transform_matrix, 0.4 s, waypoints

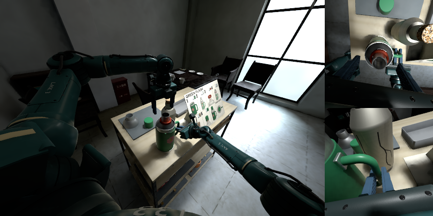R 564 236 947, 26 83 -49, 95 -30 -1, 13. L 471 281 1138, 1 0 -100, 91 -42 1, 88. Base. Head 33 35. Camera 103 48 1446, 69 45 -58, 55 -84 0
right matrix: 0.154 0.954 0.258 0.564 0.468 -0.300 0.831 0.236 0.870 -0.007 -0.492 0.947; gripper: 0.013
left matrix: 0.417 0.909 0.007 0.471 0.909 -0.417 0.002 0.281 0.005 0.005 -1.000 1.138; gripper: 0.088
base: 0.000 0.000 0.000
head: 0.577 0.613

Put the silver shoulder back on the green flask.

right matrix: 0.154 0.954 0.258 0.563 0.468 -0.301 0.831 0.236 0.870 -0.007 -0.493 0.947; gripper: 0.000
left matrix: -0.013 1.000 0.005 0.473 1.000 0.013 0.003 0.349 0.003 0.005 -1.000 1.116
